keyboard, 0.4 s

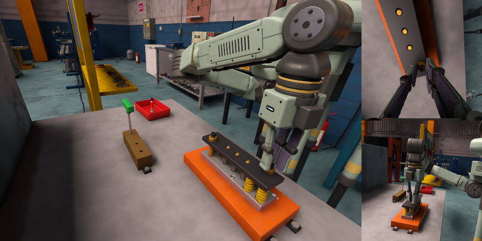R 197 231 288, 1 100 0, 96 0 27, 18. Base. Camera 364, 1 45 89, 100 -3 0

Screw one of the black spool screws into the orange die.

> e31 x18
